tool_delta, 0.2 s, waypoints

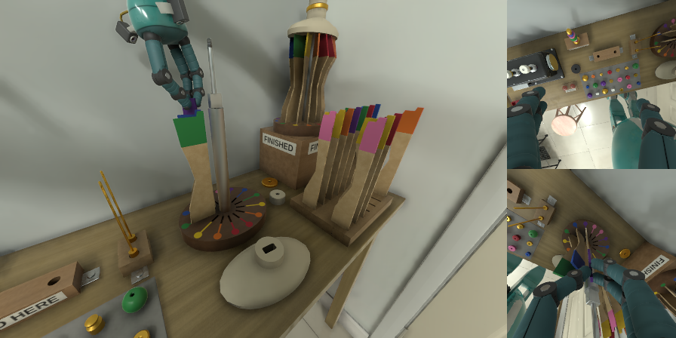R -118 29 329, 20 98 3, 25 -8 96, 0, tips 0 -9 144, 12 6 146, -12 7 146. L -380 -72 24, 0 100 1, 95 0 33, 126, tips 0 75 145, 12 -74 147, -12 -74 147. Base. Head -19 27. Camera 1055, 0 45 89, 100 0 0

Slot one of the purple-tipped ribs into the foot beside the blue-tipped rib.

R501500504500500500501t500519490i500486493m500486493 B500500500 E500499
